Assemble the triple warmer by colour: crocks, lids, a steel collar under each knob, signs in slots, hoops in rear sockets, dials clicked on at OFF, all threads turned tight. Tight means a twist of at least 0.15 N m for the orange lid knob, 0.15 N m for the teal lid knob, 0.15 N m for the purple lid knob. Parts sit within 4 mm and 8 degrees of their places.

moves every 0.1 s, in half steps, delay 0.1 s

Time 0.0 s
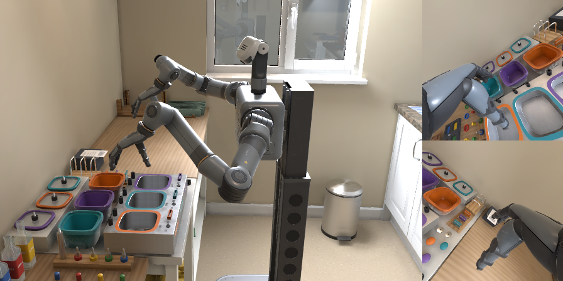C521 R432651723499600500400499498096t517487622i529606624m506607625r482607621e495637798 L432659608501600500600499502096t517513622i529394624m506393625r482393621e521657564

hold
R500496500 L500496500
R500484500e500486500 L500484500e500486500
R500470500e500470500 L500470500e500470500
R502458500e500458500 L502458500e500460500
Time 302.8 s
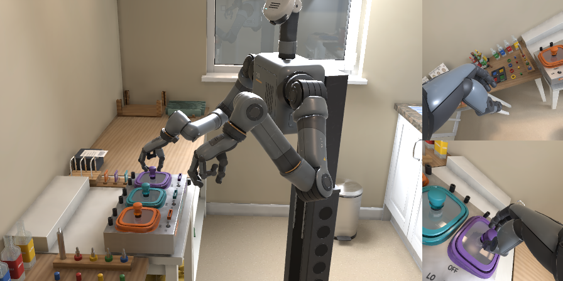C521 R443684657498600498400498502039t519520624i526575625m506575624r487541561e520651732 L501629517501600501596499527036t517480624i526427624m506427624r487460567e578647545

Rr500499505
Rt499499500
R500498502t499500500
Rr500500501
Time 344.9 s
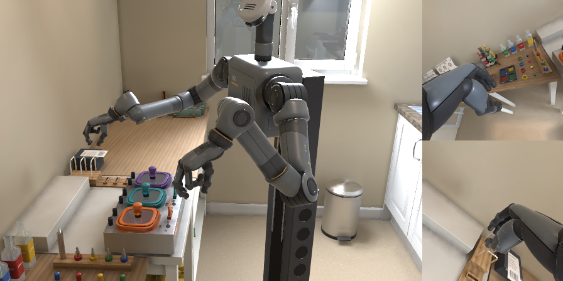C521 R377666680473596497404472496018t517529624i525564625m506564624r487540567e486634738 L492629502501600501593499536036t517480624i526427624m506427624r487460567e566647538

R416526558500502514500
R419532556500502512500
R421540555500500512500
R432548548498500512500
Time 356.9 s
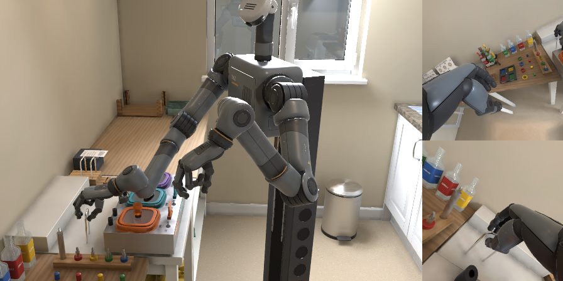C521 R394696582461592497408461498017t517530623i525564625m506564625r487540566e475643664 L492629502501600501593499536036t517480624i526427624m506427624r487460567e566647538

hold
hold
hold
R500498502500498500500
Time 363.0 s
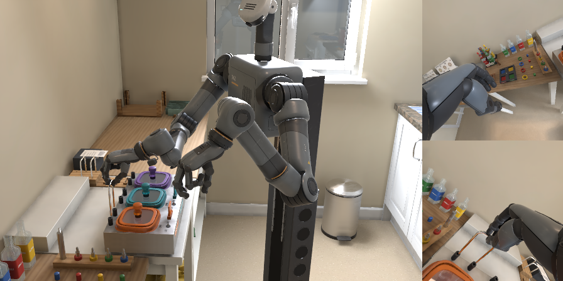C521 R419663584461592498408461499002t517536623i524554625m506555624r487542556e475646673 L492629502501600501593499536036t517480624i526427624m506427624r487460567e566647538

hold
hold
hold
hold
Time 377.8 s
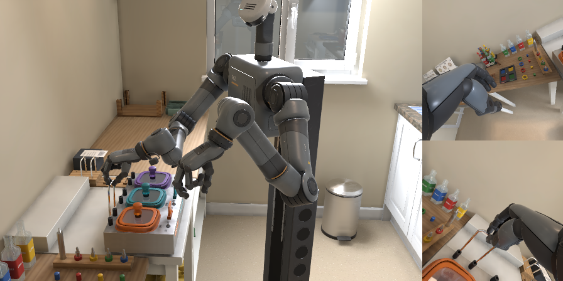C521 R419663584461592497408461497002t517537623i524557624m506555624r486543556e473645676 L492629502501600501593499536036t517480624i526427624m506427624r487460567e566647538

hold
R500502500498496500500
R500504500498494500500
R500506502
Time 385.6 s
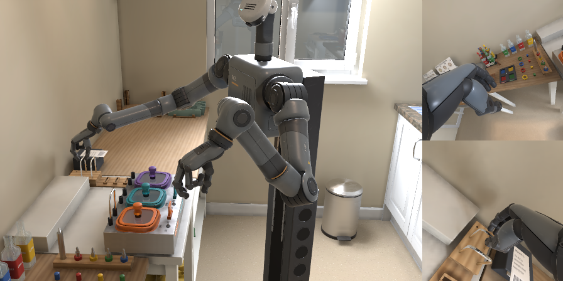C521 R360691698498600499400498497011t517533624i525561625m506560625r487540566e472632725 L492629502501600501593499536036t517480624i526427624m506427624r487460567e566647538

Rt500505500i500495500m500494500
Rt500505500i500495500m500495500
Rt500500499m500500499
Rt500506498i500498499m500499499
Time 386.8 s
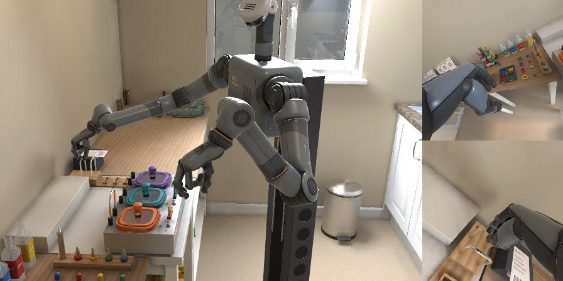C521 R360691698498600499400498497002t517538624i524557625m506556624r487540560e472632725 L492629502501600501593499536036t517480624i526427624m506427624r487460567e566647538

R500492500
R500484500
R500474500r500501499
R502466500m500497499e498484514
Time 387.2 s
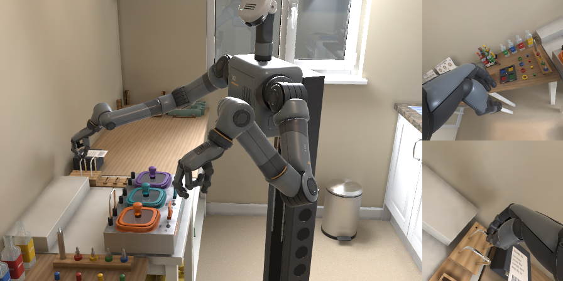C521 R360687698498600498400498497000t517543622i524555624m506553623r487541558e472631726 L492629502501600501593499536036t517480624i526427624m506427624r487460567e566647538

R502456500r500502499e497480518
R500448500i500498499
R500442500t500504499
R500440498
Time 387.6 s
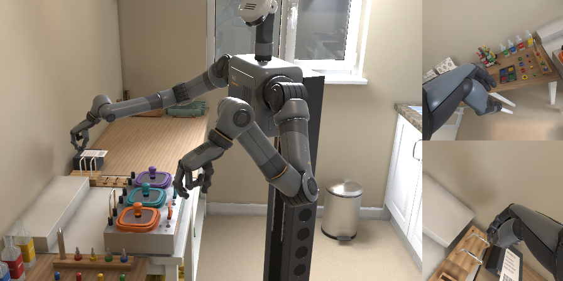C521 R360677698498600499400498497000t517543622i524555624m506553623r486542557e471627729 L492629502501600501593499536036t517480624i526427624m506427624r487460567e566647538

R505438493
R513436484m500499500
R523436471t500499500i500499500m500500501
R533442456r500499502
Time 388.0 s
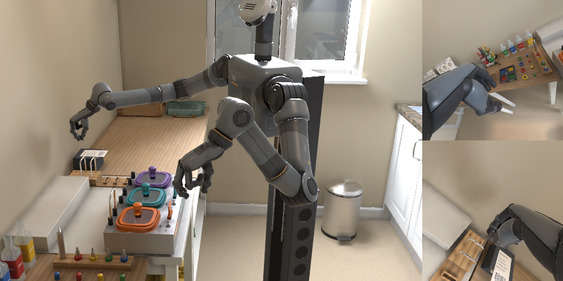C521 R363664694498600499400498497000t517543623i524555624m506553624r486542557e472624732 L492629502501600501593499536036t517480624i526427624m506427624r487460567e566647538

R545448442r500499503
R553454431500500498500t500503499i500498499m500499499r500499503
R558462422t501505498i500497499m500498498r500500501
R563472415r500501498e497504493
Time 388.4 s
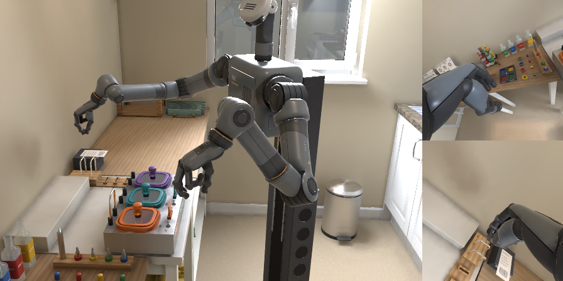C521 R374654680498600499400498497000t517543622i524555624m506552623r487541560e473624734 L492629502501600501593499536036t517480624i526427624m506427624r487460567e566647538

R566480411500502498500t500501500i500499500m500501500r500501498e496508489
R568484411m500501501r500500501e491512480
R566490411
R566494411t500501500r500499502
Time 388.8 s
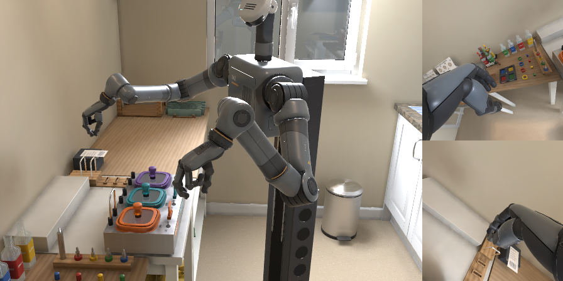C521 R391650659499600499400499498000t517542623i524555624m506553624r487542560e471626730 L492629502501600501593499536036t517480624i526427624m506427624r487460567e566647538

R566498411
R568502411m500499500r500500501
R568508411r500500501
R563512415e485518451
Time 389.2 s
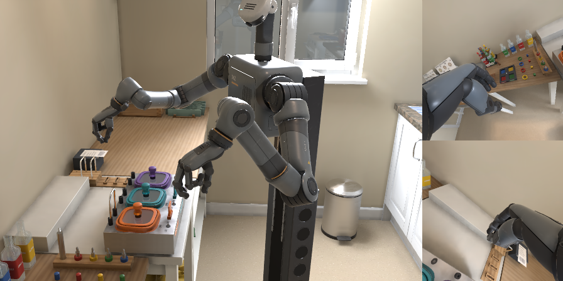C521 R404651642499600499400499498000t517542623i524555624m506553624r487541561e469632721 L492629502501600501593499536036t517480624i526427624m506427624r487460567e566647538

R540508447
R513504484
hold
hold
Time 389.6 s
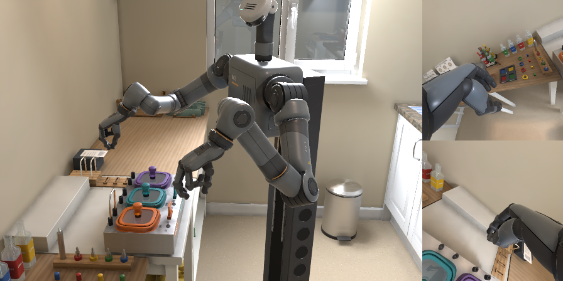C521 R409652635499600499400499498000t517542623i524555624m506552624r487541561e467633717 L492629502501600501593499536036t517480624i526427624m506427624r487460567e566647538

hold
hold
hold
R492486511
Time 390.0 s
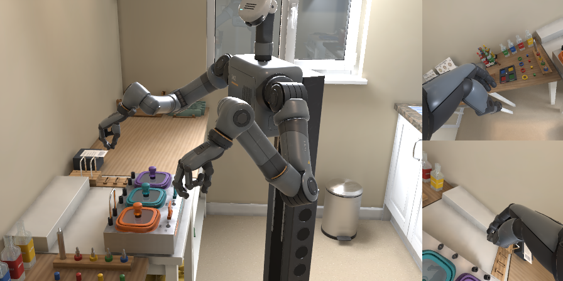C521 R409652635499600499400499498000t517542623i524555624m506552624r487541561e467633717 L492629502501600501593499536036t517480624i526427624m506427624r487460567e566647538

R479474529t500499500i500500499m500501500r500500501
R459480555t500494500i500504500m500506500r500499503
R442498576t500489501i501508501m500510501r500499505
R434512587t500489501i501509501m500510501
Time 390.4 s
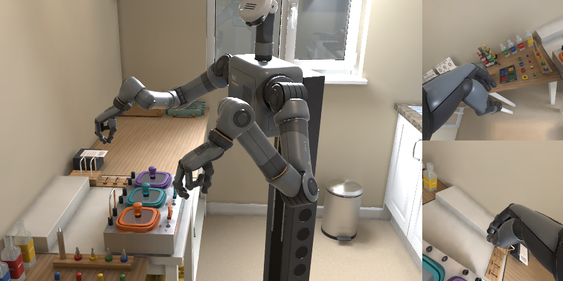C521 R401648645499600499400499498004t517537623i525558624m506557624r487540564e469630722 L492629502500600501593499536036t517480624i526427624m506427624r487460567e566647538

R434522587r500500503
R437530585t500496500m500503500e518484539
R437534585
R437538582500500502500
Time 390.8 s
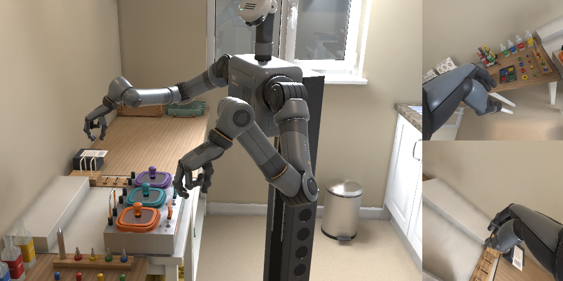C521 R386654664500600499400500498018t517530624i525564625m506564625r487540567e472627731 L492629502500600501593499536036t517480624i526427624m506427624r487460567e566647538

R437542584
R439544582
R439548580
R442554576
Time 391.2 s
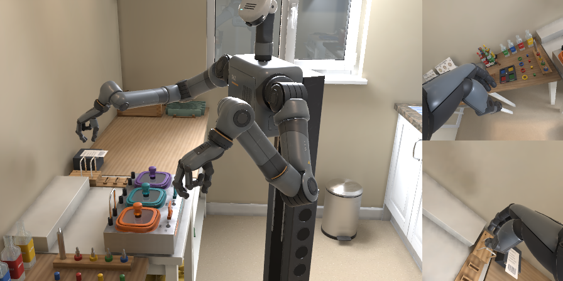C521 R371665684499600499400499498018t517529624i525564625m506564625r487541567e474626733 L492629502500600501593499536036t517480624i526427624m506427624r487460567e566647538

R445558573
R452564562
R462562549
R477548529
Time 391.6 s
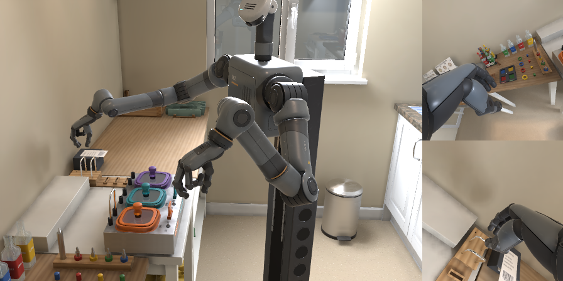C521 R362677696499600499400499498018t517529624i525564625m506564625r487541567e472627729 L492629502501600501593499536036t517480624i526427624m506427624r487460567e566647538

R490532513
R498514502
hold
hold
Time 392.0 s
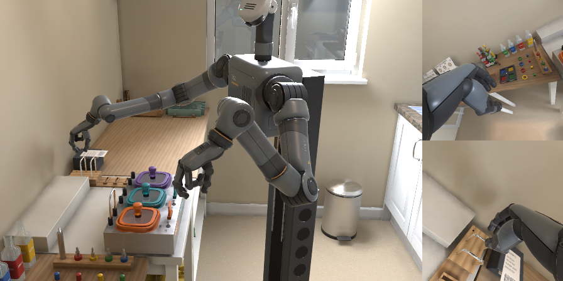C521 R360681697499600499400499498018t517529624i525564625m506564625r487541567e471629728 L492629502501600501593499536036t517480624i526427624m506427624r487460567e566647538

hold
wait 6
R500500498
hold
hold
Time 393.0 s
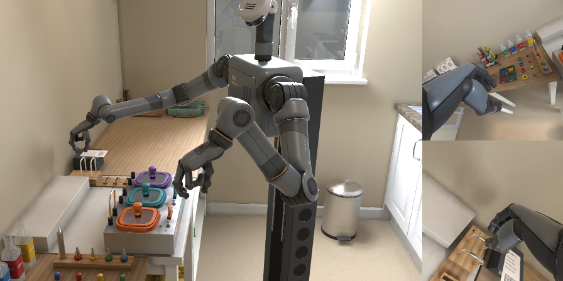C521 R360681697499600499400499498018t517529624i525564625m506564625r487541567e471629728 L492629502501600501593499536036t517480624i526427624m506427624r487460567e566647538

hold
R500514502500498500500
R499530504
R499540504500498500500
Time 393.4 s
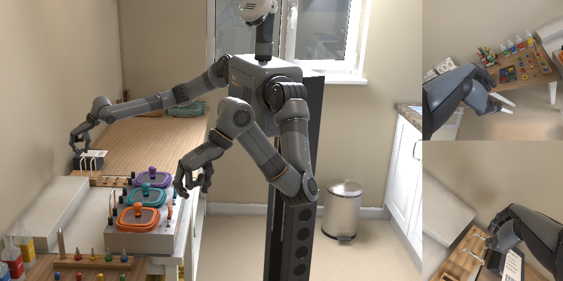C521 R360686698499600499400499497018t517529624i525564625m506564625r487541567e471629727 L492629502501600501593499536036t517480624i526427624m506427624r487460567e566647538

R500540502
R500530500
R500518500
hold
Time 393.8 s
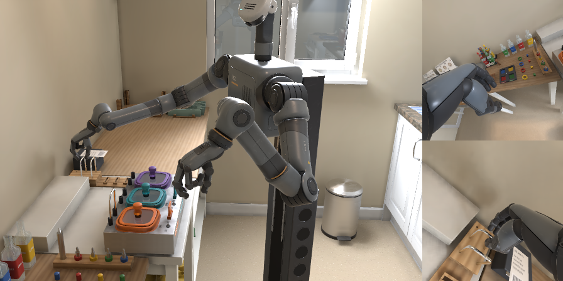C521 R360691698499600499400499497018t517529624i525564625m506564625r487541567e471631725 L492629502501600501593499536036t517480624i526427624m506427624r487460567e566647538

hold
hold
R500500502t500506500i500495500m500494500
hold
Rt500506500i499495500m500494500
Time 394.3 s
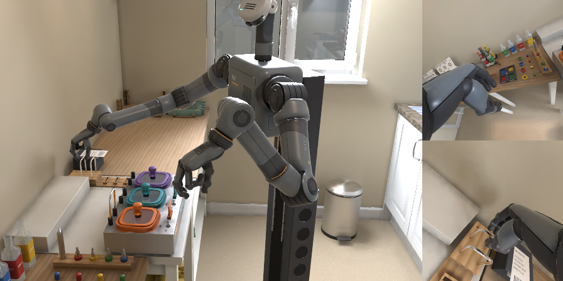C521 R360691698499600499400499497011t517533624i525561625m506560625r487541567e471632725 L492629502501600501593499536036t517480624i526427624m506427624r487460567e566647538

Rt500505500i499494500m500494500
Rt500505500i499495500m500494500
Rt500505500i499494500m500494500
Rt500503499i500498499m500498499
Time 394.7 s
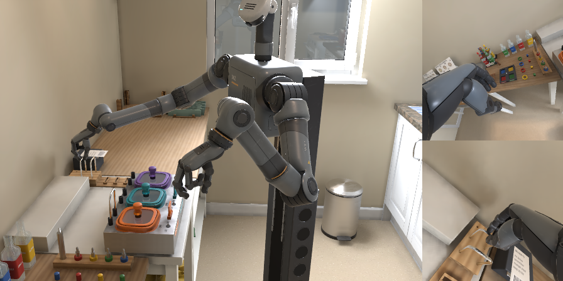C521 R360691698499600499400499497003t517536624i524557625m506555626r487541567e471632725 L492629502501600501593499536036t517480624i526427624m506427624r487460567e566647538

Rt501507497i500497498m500497497r500500499
Rt501510496i500496498m500497497r500500497
hold
Rm500496498r500500497
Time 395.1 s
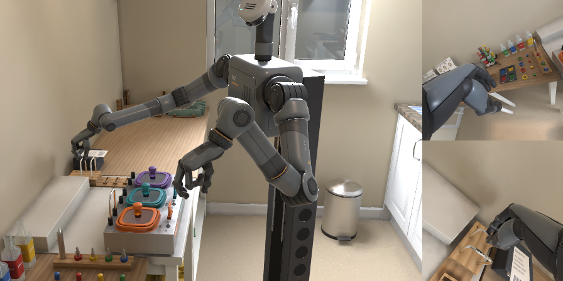C521 R360691698499600499400499497002t517537623i524556625m506555625r487541565e471632725 L492629502501600501593499536036t517480624i526427624m506427624r487460567e566647538

Rr500500497
hold
Rr500500497
hold
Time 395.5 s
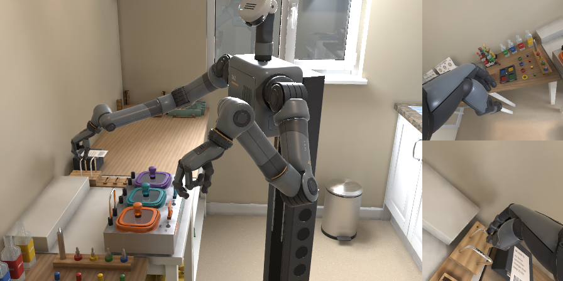C521 R360691698499600499400499497002t517537623i524556625m506555625r487541561e471632725 L492629502501600501593499536036t517480624i526427624m506427624r487460567e566647538

R500496500r500500497
R500490500
R500480500e500488512
R502470500i500495498r500501498
R500458500
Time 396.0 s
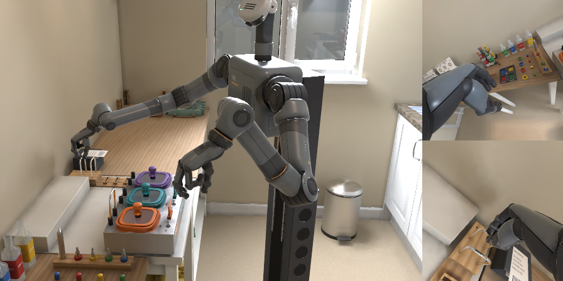C521 R360688698498600499400498497002t517537623i524556625m506555625r487541558e471630727 L492629502501600501593499536036t517480624i526427624m506427624r487460567e566647538

R500450500
R500442500r500501499
R502440498
R505438497
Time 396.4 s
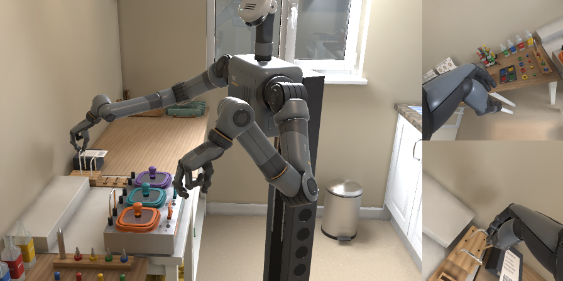C521 R360678698498600499400498497002t517537623i524556625m506555625r487542557e471626730 L492629502501600501593499536036t517480624i526427624m506427624r487460567e566647538

R510438489
R517438478
R528438464
R538444451
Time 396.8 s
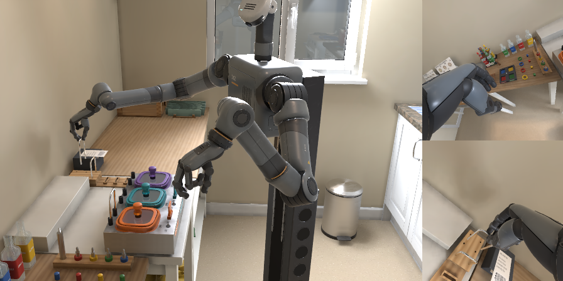C521 R364662693498600499400498497002t517537623i524556625m506555625r486542556e472623733 L492629502501600501593499536036t517480624i526427624m506427624r487460567e566647538

R548448436
R558458426e505496507
R565466419e502500502
R565476415e499508494
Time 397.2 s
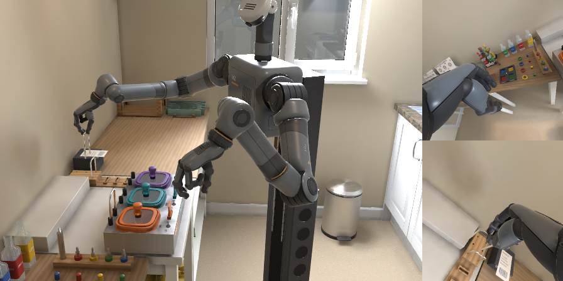C521 R376653678498600499400498497002t517537623i524556625m506555625r486542556e473622735 L492629502501600501593499536036t517480624i526427624m506427624r487460567e566647538

R566482411e494512485
R568486411
R568492411
R568496411500500498500
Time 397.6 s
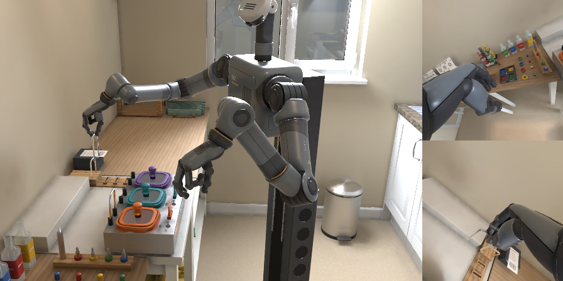C521 R391650659498600499400498497002t517537623i524556625m506555625r486542556e471626730 L492629502501600501593499536036t517480624i526427624m506427624r487460567e566647538

R568498411
R568504411
R568510413
R565516417500502498500e485520449
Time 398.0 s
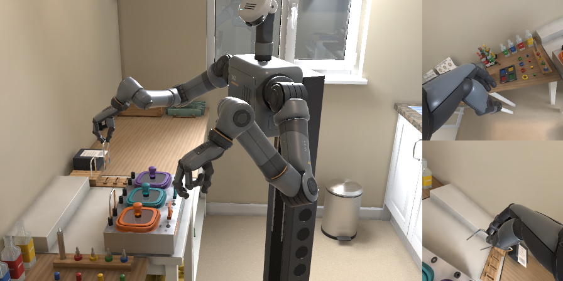C521 R406651640499600499400499497002t517537623i524556625m506555625r486542556e468631720 L492629502501600501593499536036t517480624i526427624m506427624r487460567e566647538

R558524424
R548530434
R540536447
R530534462
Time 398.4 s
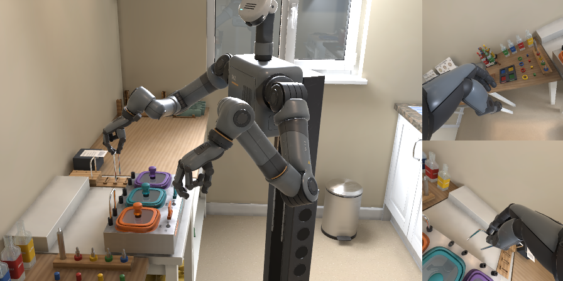C521 R416656626500600499400499498002t517537623i524556625m506555625r486542556e467636711 L492629502501600501593499536036t517480624i526427624m506427624r487460567e566647538

R519532479
R510524489
R503514496
R500508500
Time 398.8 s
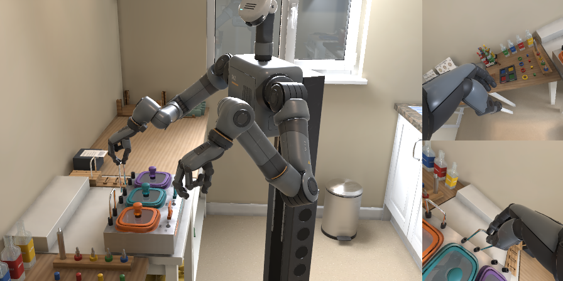C521 R420662622500600499400500498002t517537623i524556625m506555625r486542556e468638708 L492629502501600501593499536036t517480624i526427624m506427624r487460567e566647538

hold
hold
hold
hold
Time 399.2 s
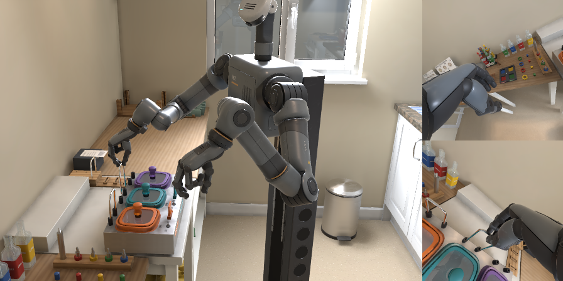C521 R420663622500600499400500498002t517537623i524556625m506555625r486542556e468638709 L492629502501600501593499536036t517480624i526427624m506427624r487460567e566647538

hold
hold
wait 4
R500500500
R498500498498498500500
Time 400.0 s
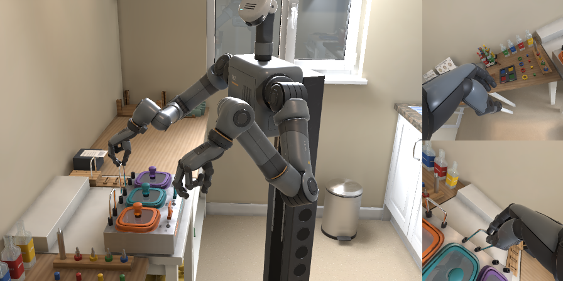C521 R420663622500600499400500498002t517537623i524556625m506555625r486542556e468638709 L492629502501600501593499536036t517480624i526427624m506427624r487460567e566647538

R498502498
hold
R500500502500500502500
R500500500
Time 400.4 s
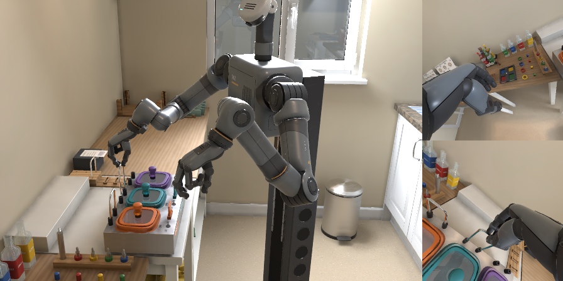C521 R419663622499600498400499497002t517537623i524556625m506555625r486542556e468638709 L492629502501600501593499536036t517480624i526427624m506427624r487460567e566647538

R500500500
hold
hold
hold
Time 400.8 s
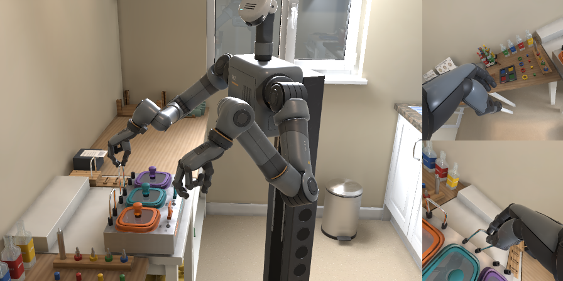C521 R419663621499600498400499497002t517537623i524556625m506555625r486542556e468638709 L492629502501600501593499536036t517480624i526427624m506427624r487460567e566647538

hold
hold
R500504500
R500508500
